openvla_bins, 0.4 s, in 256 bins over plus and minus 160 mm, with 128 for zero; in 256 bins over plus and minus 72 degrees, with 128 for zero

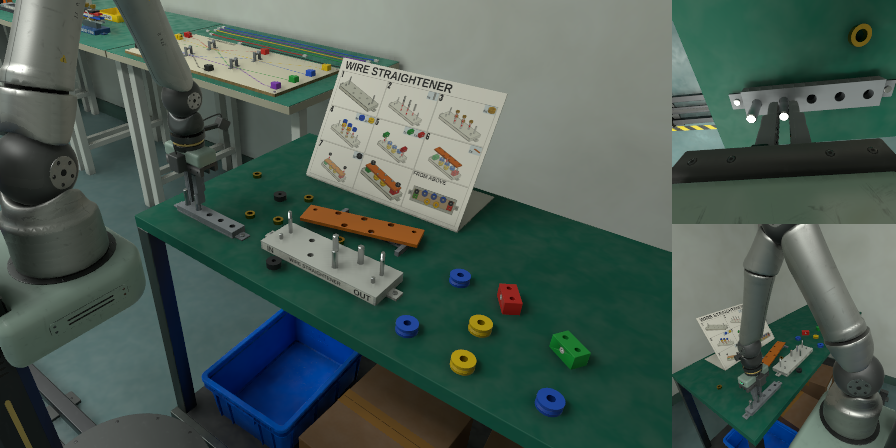R -302 -60 1161, -1 84 54, 78 34 -52, 11. Base. Camera 627, 1 -84 -54

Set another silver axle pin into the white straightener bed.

138 110 109 128 128 128 0 128 128 128
